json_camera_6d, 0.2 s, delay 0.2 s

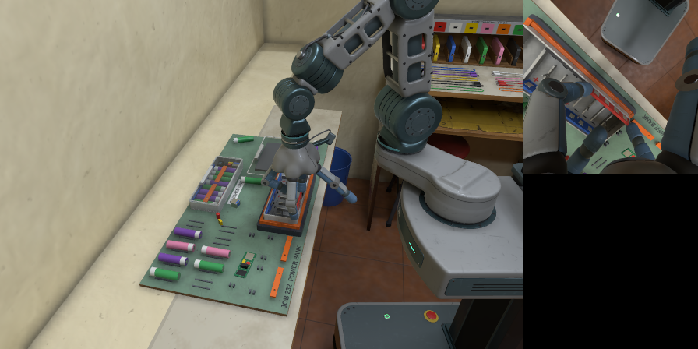R 87 60 959, 9 82 57, -25 57 -78, 81, tips 0 -50 158, 126 0 136, 0 50 158, -20 0 125. Base. Camera 686, -3 -81 -59
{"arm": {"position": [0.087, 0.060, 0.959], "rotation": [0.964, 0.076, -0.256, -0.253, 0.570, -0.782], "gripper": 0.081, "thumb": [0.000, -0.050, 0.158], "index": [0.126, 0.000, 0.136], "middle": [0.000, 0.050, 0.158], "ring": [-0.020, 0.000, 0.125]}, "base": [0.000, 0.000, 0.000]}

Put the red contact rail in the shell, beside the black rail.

{"arm": {"position": [0.087, 0.062, 0.959], "rotation": [0.964, 0.076, -0.256, -0.253, 0.570, -0.782], "gripper": 0.091, "thumb": [0.000, -0.059, 0.158], "index": [0.126, 0.000, 0.136], "middle": [0.000, 0.055, 0.158], "ring": [-0.020, 0.000, 0.125]}, "base": [0.000, 0.000, 0.000]}
